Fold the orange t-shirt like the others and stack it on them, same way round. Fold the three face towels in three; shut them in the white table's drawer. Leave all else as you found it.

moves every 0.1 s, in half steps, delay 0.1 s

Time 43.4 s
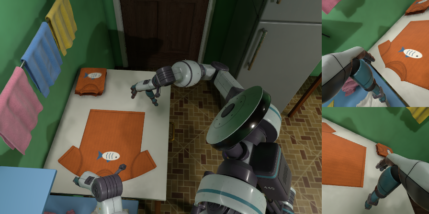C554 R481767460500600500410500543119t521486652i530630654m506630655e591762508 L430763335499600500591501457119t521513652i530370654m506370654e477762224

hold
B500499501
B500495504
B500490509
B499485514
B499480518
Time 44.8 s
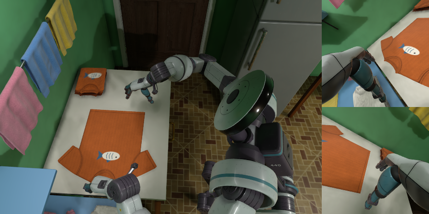C554 R473767462500600500403500526119t521486652i530630654m506630655e571762530 L445763330499600500597501474119t521513652i530370654m506370654e513762230

B500462534
B499463533
B499464532
B499467530
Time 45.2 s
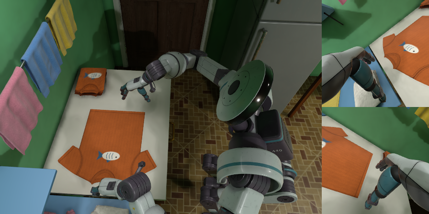C554 R468767463500600500401500516119t521486652i530630654m506630655e559762540 L453763329499600500599501484119t521513652i530370654m506370654e531762236

B499470527
B499474524
B499478521
B499482517
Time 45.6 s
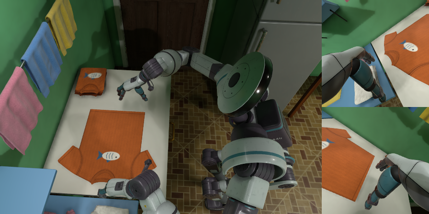C554 R465767463500600500400500509119t521486652i530630654m506630655e551762545 L459763329499600500600501491119t521513652i530370654m506370654e541762240

B500487512
B500492507
hold
hold
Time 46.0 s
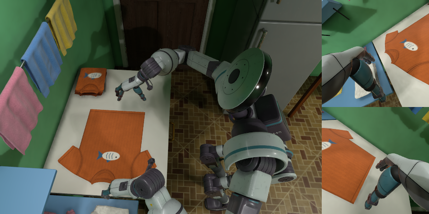C554 R463767463500600500400500505119t521486652i530630654m506630655e546762548 L462763328499600500600501495119t521513652i530370654m506370654e547762243

hold
R500496500e501492502 L500496500
R500486500e504470507 L501486502e501492502
R501470502e507450511 L500470500e501480504
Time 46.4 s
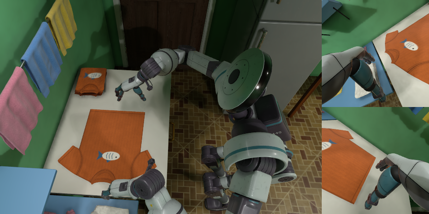C554 R463766462500600500400500505119t521486652i530630654m506630655e546759549 L462762328499600500600501495119t521513652i530370654m506370654e547762243

R500456500e507436511 L502458499e502468506
R502448499e506432507 L502448499501500502500e498462507
R500442500e503434505 L500444500e496460507
R500446500e503440503 L498448501e495460505
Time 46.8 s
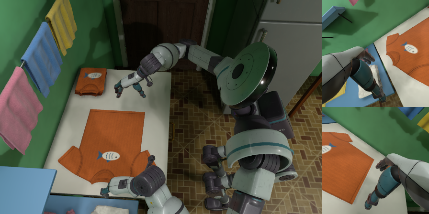C554 R463757462500600500400500505119t521486652i530630654m506630655e547745550 L462752328498600500600502495119t521513652i530370654m506370654e547754244

R498452501e505446503 L498454501e497460505
R500458500501500502500e507450502 L500458500e499462504
R500458500e507452502 L500458500e499462504
R500458500e505452503 L500460500e501462504
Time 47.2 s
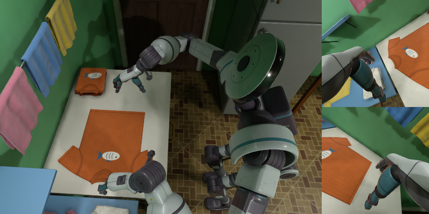C554 R463748462499600500400499505119t521486652i530630654m506630655e547737551 L462743328498600500600502495119t521513652i530370654m506370654e546748245

R500458500e504450501 L500458500e499462504
R500458500e504452501 L500458500e499462504
R500458500e504452501 L500458500e499462504
R500460500e504452501 L500460500e501464504
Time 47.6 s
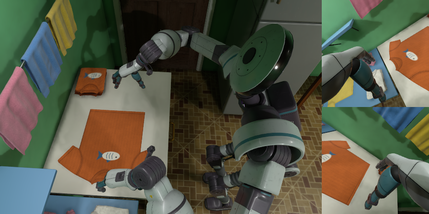C554 R463739462499600501400499505119t521486652i530630654m506630655e548727551 L462735328498600500600502495119t521513652i530370654m506370654e546740246

R500468500e507454502 L500466500e503466503
R500480500499500498500e511460501 L500478500499500498500e509470504
Re509476502
L500500500
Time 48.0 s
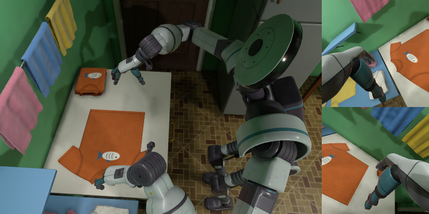C554 R463732462500600501400500505119t521486652i530630654m506630655e549717551 L462728328499600500600501495119t521513652i530370654m506370654e547733247

R500504500
hold
hold
R502502499500498500500t500501500i500499500m500499500 L498500515500504500500t500499500i500501500m500501500
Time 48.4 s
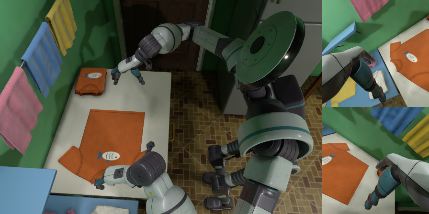C554 R463732462500600500400500505119t521486652i530630654m506630655e550716551 L462728328499600500600501495119t521513652i530370654m506370654e548733247

R502506499500496500500t500504501i500496501m500495500 L493502535500506500500t500496501i500504501m500505500
R504510499500492500500t500508501i500493501m500492500 L488506555500510500500t500492501i500507501m500508500
R503514497498490501500t500510501i500491501m500490500 L486508570500512500500t500490501i500509501m500510500
R505516497498490501500t500511500i500490500m500489500 L484510579500516500500t500489500i500510500m500511500
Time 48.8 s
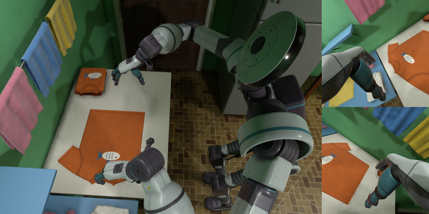C554 R463734462500600501400500501110t522493653i530623655m506624654e552717552 L461729336499600500599501489110t522507653i530377655m506376654e540736253

R505518497500490500500t500510500i500490500m500489500 L481512586500516500500t500490500i500510500m500511500
R505518497500488500500t500510500i500490500m500489500 L480514586500516500500t500490500i500510500m500511500
R505520495498486501500t500510500i500490500m500489500 L478514587500516500500t500490500i500510500m500511500
R507520496498488501500t500511500i500489500m500489500 L477514585500516500500t500489500i500511500m500511500
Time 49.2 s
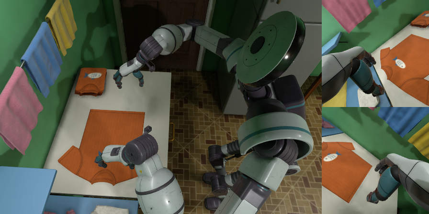C554 R464737461500600500400500493084t522506653i530610655m506610654e555717553 L456731354500600500598500478084t522494653i530390655m506390654e528741266

R507520496500488500500t500511500i500490500m500489500 L477516585502516501500t500489500i500510500m500511500
R507520496500488500500t500510500i500490500m500490500 L475518583502516501500t500490500i500510500m500510500
R507522494498488501500t500503500i500495500m500495500 L475520583500516500500t500497500i500505500m500505500
R507524494498486501500t500502500i500496500m500497500 L473518584501514502500t500498500i500504500m500503500
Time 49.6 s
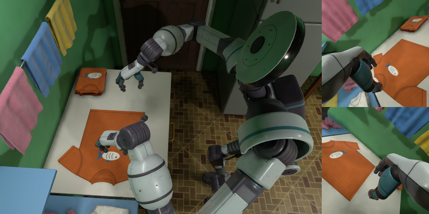C554 R466741460500600500401500485060t522517653i530598655m506598655e557718554 L452735370500600500595500468060t522483653i530402655m506402655e520744276

R507524496500486500500t500502500 L471520584502514501500t500498500
R507524496500488500500t500501500 L470522581502514501500t500499500
R507522494498488501500t500507499i500494499m500497499 L467520579501516502500t500493499i500506499m500503499
R509522494498486501500t500502500i500499500m500499500 L467522579501516502500t500498500i500501500m500501500
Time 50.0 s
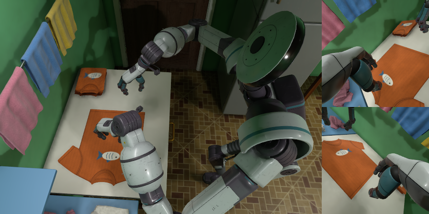C554 R467746459500600500403500476055t522520653i530595655m506595654e560719555 L446739387500600500591500458055t522480653i530405655m506405654e512746289

R509522494500486500500i500501500 L465522580502514501500i500499500
R509524494500486500500 L463524578502514501500
R508526492498486501500 L460524575501514502500m500499500e473498555
R509526494498486501500 L460528575501512502500e475496554
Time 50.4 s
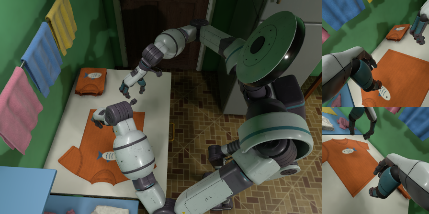C554 R469752457500600500406500465052t521522653i530594655m506594654e563720556 L437744406500600500585500447052t522478653i530406655m506406654e504747305

R509524494500486500500 L459526573502512501500
R509524494500486500500 L458528573502512501500
R511528493500486500500 L457532572502512501500
R509528494500486500500 L457532572501512502500
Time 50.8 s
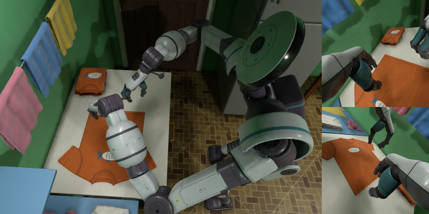C554 R471757456500600500411500455052t521522653i530594655m506594654e565721557 L429750422500600500580499440052t522478653i530406655m506405654e500746318

R509528494499488498500 L456534570501512502500
R509530494498488499500 L456536570502512501500
R509532494498486501500 L456540568502512501500
R507534494500486500500 L455540566502510501500
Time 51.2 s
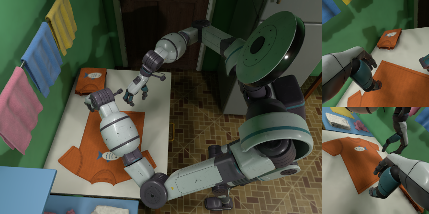C554 R473764454500600500415500447052t521522653i530594655m506594654e567722557 L420757437501600500574499433052t522478653i530406655m506405654e496745332

R507536494500488500500 L457544563501510502500
R507538494498490501500 L458552559501508502500
R507540496498490501500 L461558554503508503500
R506540498500490500500 L463558547503508503500
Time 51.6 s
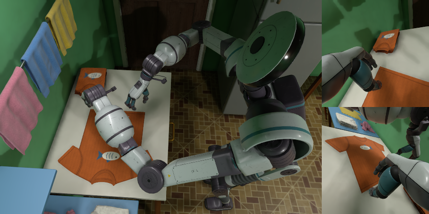C554 R474770453500600500420500440052t521522653i530594655m506594654e568724557 L412766448501600499569499428052t522478653i530406655m506405654e495743342

R504538499500492500500 L467556540
R503530497500494500500 L473546530501504502500
R503524497500496500500 L481536522e500494525
R502512499 L490518511
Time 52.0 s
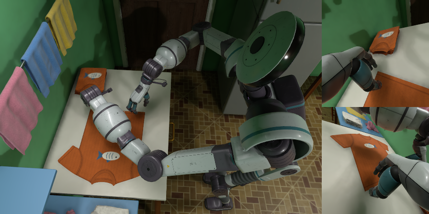C554 R476779453500600500424500435052t521522653i530594655m506594654e569727556 L404778458501600499565499424052t522478653i530406655m506405654e495742355

hold
hold
hold
R498504499 L499506498
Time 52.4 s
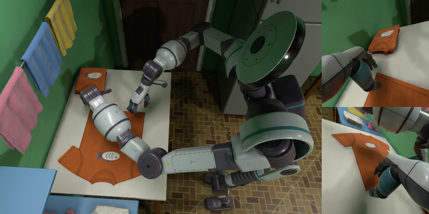C554 R476780453500600500424500435052t521522653i530594655m506594654e570726556 L404779459500600500566500424052t522478653i530406655m506405654e495742355

R497510497 L501510496
R497516495 L502518491
R494520493 L503520489
R494522491501498502500 L503522489502502499500
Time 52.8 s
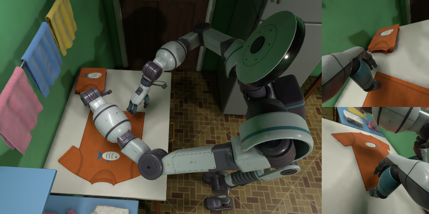C554 R475782452500600500424500435052t521522653i530594655m506594654e569728555 L404782457500600500566500425052t522478653i530406655m506405654e496744353

R493522489 L504522491
R495518491 L504520491
R497514495 L502514493
hold
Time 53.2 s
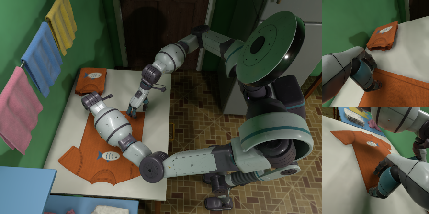C554 R474786450500600500425500434052t521522653i530594655m506594654e568731554 L405786456500600501565500424052t522478653i530406655m506405654e497746352

hold
hold
R500502500 L500502500
R500504500 L500504500
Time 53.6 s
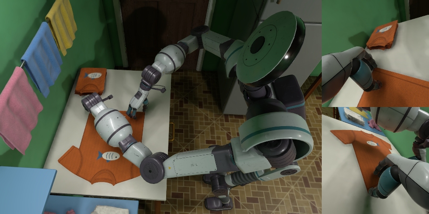C554 R474787450500600500425500434052t521522653i530594655m506594654e568731554 L405787455500600501565501424052t522478653i530406655m506405654e497746351

R500506500 L500506500
R500504500 L500506500
R500504500 L500506500
R500506500 L500506500
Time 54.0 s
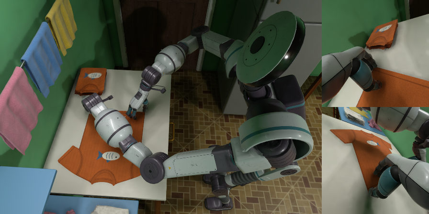C554 R474788450500600500425500434052t521522653i530594655m506594654e568731554 L405788455500600501565501424052t522478653i530406655m506405654e497747352

R500506500 L500506500
R500506500 L500506500
R500506500 L500508500
R500506500
